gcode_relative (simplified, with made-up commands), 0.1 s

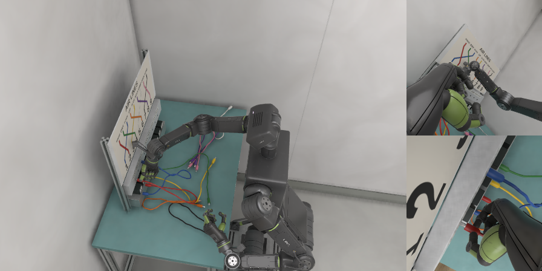R 597 52 169, 28 76 -59, 6 -62 -78, 1, tips 18 36 106, 18 59 108, 6 45 62, -10 43 56, -22 42 50. L 210 182 249, 8 -99 9, -87 -11 -49, 17, tips 17 -25 106, 17 -69 108, 6 -44 75, -10 -40 66, -21 -39 59. Base. Camera 93 999 1746, 13 -63 -77, -98 -18 -2

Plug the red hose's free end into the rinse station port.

T1 G91 G1 X2.3 Y0.2 Z0.6 A1.0 B-0.2 C-0.4 S0.0
T1 M100 (thumb) 0.2 2.6 -2.5
T1 M100 (index) 0.5 -2.5 -2.5
T2 G91 G1 X0.0 Y0.0 Z0.0 A0.0 B0.0 C0.0 S17.0
